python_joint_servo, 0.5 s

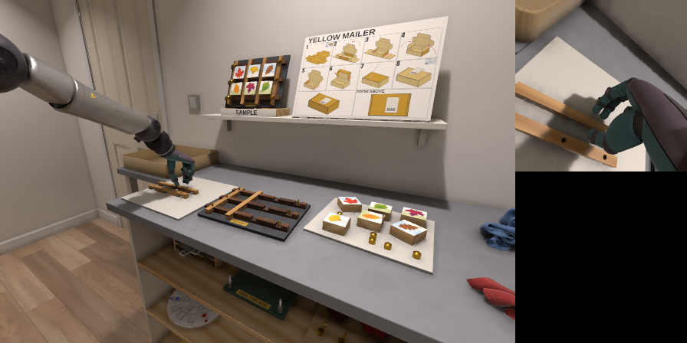R joints -18 39 6 76 -22 31 29, 673 228 867, 0 0 -100, 99 14 0, 23, tips 15 28 124, 24 66 126, 7 65 125, -10 40 66, -22 39 60. Torso joints 529. Base. Camera 259 -519 1153, 71 64 -30, 66 -75 -1
arm.servo_j([-0.311, 0.674, 0.100, 1.318, -0.390, 0.547, 0.506])
arm.gripper.move(0.023)
arm.move_thumb(0.015, 0.028, 0.124)
arm.move_index(0.024, 0.066, 0.126)
arm.move_middle(0.007, 0.065, 0.125)
arm.move_ring(-0.010, 0.040, 0.066)
arm.move_little(-0.022, 0.039, 0.060)
torso.move(0.529)
base.move(0.000, 0.000, 0.000)

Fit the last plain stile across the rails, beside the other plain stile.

arm.servo_j([-0.257, 0.707, 0.161, 1.324, -0.378, 0.499, 0.399])
arm.gripper.move(0.028)
arm.move_thumb(0.015, 0.025, 0.124)
arm.move_index(0.023, 0.068, 0.126)
arm.move_middle(0.007, 0.068, 0.125)
arm.move_little(-0.021, 0.039, 0.060)
